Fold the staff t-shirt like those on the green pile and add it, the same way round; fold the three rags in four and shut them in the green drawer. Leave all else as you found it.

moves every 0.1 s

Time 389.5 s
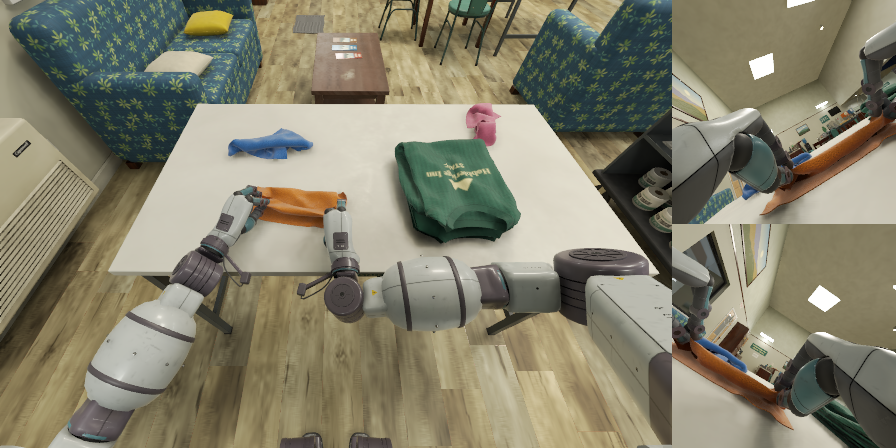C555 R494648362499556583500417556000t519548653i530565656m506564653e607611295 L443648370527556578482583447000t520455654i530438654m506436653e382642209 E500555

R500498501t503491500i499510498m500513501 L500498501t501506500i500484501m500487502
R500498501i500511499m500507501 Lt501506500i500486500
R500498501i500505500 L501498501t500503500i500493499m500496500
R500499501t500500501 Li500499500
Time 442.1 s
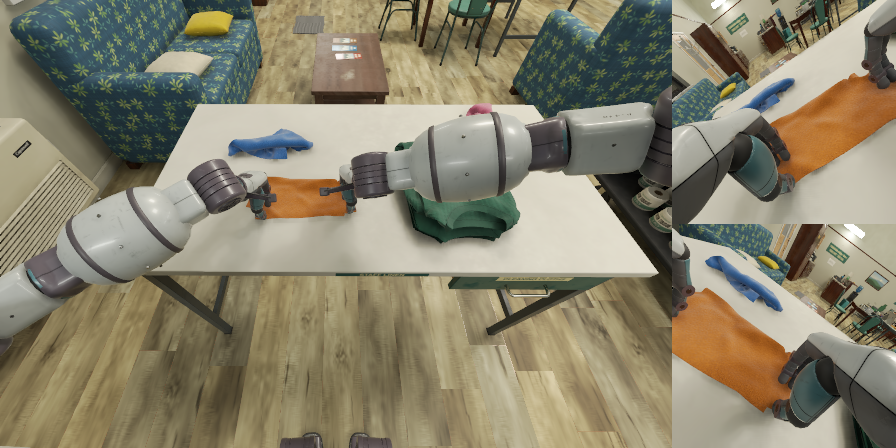C555 R504652378500600502489498599027t521534653i529581655m506581654e611552321 L443653371500600502502502400021t521463653i530421654m506422654e354604269 E500555

R500504503 L500504503i500504500m500505500
R500504503t500505500i500495500m500495500 L500504504t500495500i500505500m500505500
R500504503t500504500i500495500m500495500 L500503504t500496500i500505500m500505500
R500504504t500505500i501495500m500495500 L500503503t500496500i500505500m500505500
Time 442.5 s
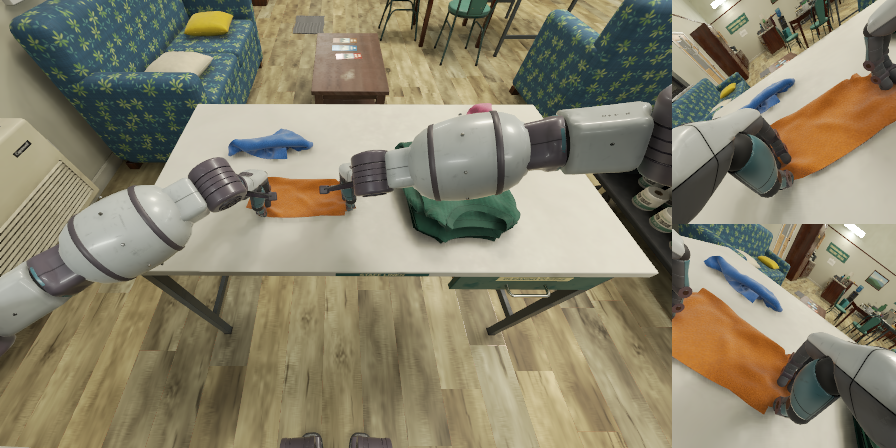C555 R504652379500600502489498599016t521538654i529575655m506575654e611552321 L443653372500600502502502400009t521457653i530427655m506428654e355604269 E500555

R500503504t500505500i501495500m500495500 L500504503t500496500i500505500m500505500
R500503503t500506500i500495500m500495500 L499503504t500496500i500505500m500505500
R500504503t500506500i500495500m500495500 L499504504t500496500i500505500m500504500
R500504503t500506500i500495500m500495500 L500504503t500495500i500505500m500504500
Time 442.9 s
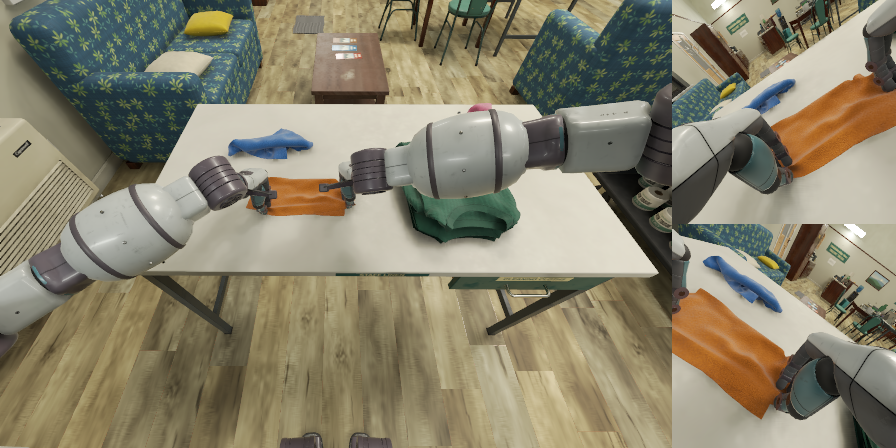C555 R504652380500600502489498599006t522543654i530569655m506569655e610552321 L443653373500600502502502400001t521454654i530433655m506434654e355604270 E500555

R500504503t500507499i500495500m500495500 L500504502t500495500i500505500m500504500
Rt500507499i500494500m500495500 Lt500499499i500506499m500505500
Rt500507500i500494500m500495500 L499504501t500496499i500504499m500501500
Ri500495499m500495500 Lt501488497i500507498m500503499
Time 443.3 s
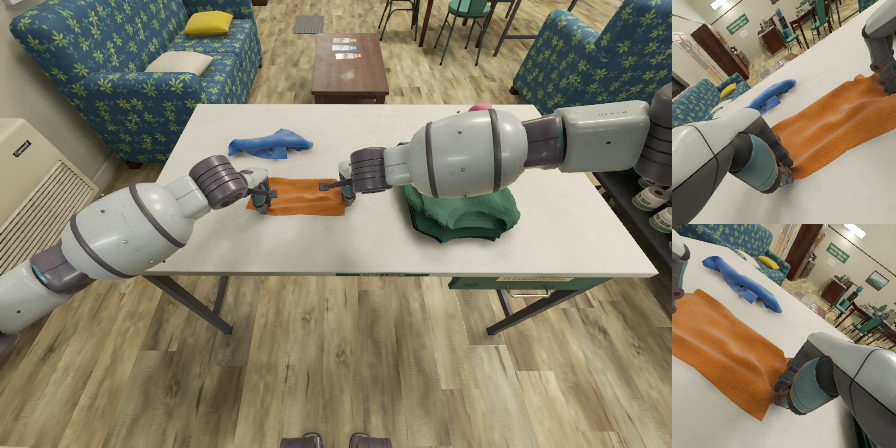C555 R504652381500600502489498599000t522547654i530565656m506564655e610552321 L443653373500600502502502400000t521456654i530436655m506436655e355604270 E500555

Rt500505498m500498499 Lt502481495i500509497m500504498
R501504500t501513496i499491497m500494498 Lt502478493i499512495m501506497
Rt501520493i499490496m501493497 Lt502478493i499513495
Rt502522493i499489496m501492497
